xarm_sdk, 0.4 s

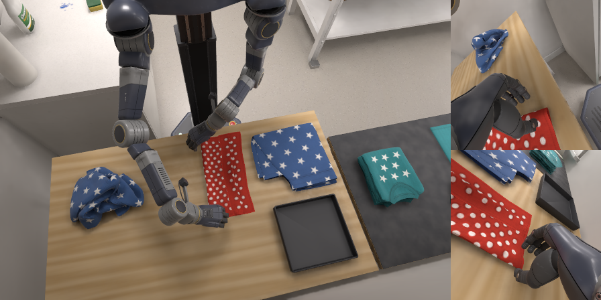R 604 -82 838, 0 0 -100, 14 99 0, 39, tips 15 20 124, 21 74 126, 4 74 125, -12 75 122, -28 76 109. L 286 -69 839, 0 1 -100, -8 100 1, 39, tips 15 -20 124, 21 -74 125, 4 -74 125, -13 -74 121, -27 -76 109. Base. Camera 781 -87 1852, -39 10 -92, 22 97 1
right.set_servo_cartesian([603.6, -82.0, 838.3, 179.9, -0.2, 172.0])
right.set_gripper_position(349)
right.move_thumb(15.0, 19.8, 124.4)
right.move_index(21.1, 74.3, 125.5)
right.move_middle(3.9, 74.0, 125.2)
right.move_ring(-12.4, 74.7, 122.1)
right.move_little(-27.5, 76.3, 109.4)
left.set_servo_cartesian([285.5, -69.5, 838.9, 179.4, 0.1, -175.2])
left.set_gripper_position(347)
left.move_thumb(15.0, -19.6, 124.3)
left.move_index(20.8, -73.7, 125.2)
left.move_middle(4.4, -73.9, 125.0)
left.move_ring(-12.6, -74.5, 121.4)
left.move_little(-27.5, -76.3, 109.4)
base.move(0.0, 0.0, 0.0)

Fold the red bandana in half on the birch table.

right.set_servo_cartesian([604.0, -82.2, 836.8, 179.9, -0.2, 172.0])
right.set_gripper_position(347)
right.move_thumb(15.0, 20.0, 124.4)
right.move_index(21.2, 73.5, 125.1)
right.move_middle(3.9, 74.0, 125.3)
right.move_ring(-12.4, 74.9, 122.0)
right.move_little(-27.4, 76.5, 109.4)
left.set_servo_cartesian([286.2, -67.4, 836.9, 179.4, 0.1, -175.2])
left.set_gripper_position(352)
left.move_thumb(14.8, -19.2, 124.6)
left.move_index(20.7, -73.9, 125.2)
left.move_middle(3.9, -73.3, 124.7)
left.move_ring(-12.7, -74.6, 121.4)
base.move(0.0, 0.1, 0.0)
